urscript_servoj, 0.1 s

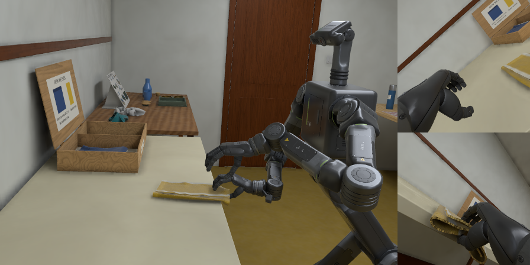R joints 18 21 -79 99 -73 -82 98, 410 -40 828, 82 -9 -56, 56 -6 83, 30, tips 16 29 122, 21 71 124, 4 78 124, -12 78 122, -27 80 109. L joints 34 63 -40 136 23 -64 56, 452 218 1012, 41 -7 -91, -89 16 -42, 50, tips 15 -14 125, 21 -79 125, 4 -79 125, -12 -80 121, -27 -82 109. Torso joints 327. Base. Camera 622 1458 1447, -8 -97 -24, -100 7 5
servoj([0.3132, 0.3596, -1.3723, 1.7297, -1.2773, -1.4365, 1.7062]) # right
rq_move(175) # right
set_thumb([0.016, 0.029, 0.122]) # right
set_index([0.021, 0.071, 0.124]) # right
set_middle([0.004, 0.078, 0.124]) # right
set_ring([-0.012, 0.078, 0.122]) # right
set_little([-0.027, 0.080, 0.109]) # right
servoj([0.5941, 1.0919, -0.6912, 2.3682, 0.3955, -1.1168, 0.9750]) # left
rq_move(123) # left
set_thumb([0.015, -0.014, 0.125]) # left
set_index([0.021, -0.079, 0.125]) # left
set_middle([0.004, -0.079, 0.125]) # left
set_ring([-0.012, -0.080, 0.121]) # left
set_little([-0.027, -0.082, 0.109]) # left
set_torso([0.327])
set_base([0.000, 0.000, 0.0000])

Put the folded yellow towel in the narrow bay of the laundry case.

servoj([0.3136, 0.3624, -1.3688, 1.7485, -1.2751, -1.4387, 1.6896]) # right
rq_move(112) # right
set_thumb([0.015, 0.011, 0.124]) # right
set_index([0.021, 0.080, 0.126]) # right
set_middle([0.004, 0.081, 0.125]) # right
set_ring([-0.012, 0.080, 0.121]) # right
set_little([-0.027, 0.082, 0.110]) # right
set_thumb([0.015, -0.014, 0.124]) # left
set_middle([0.004, -0.080, 0.125]) # left
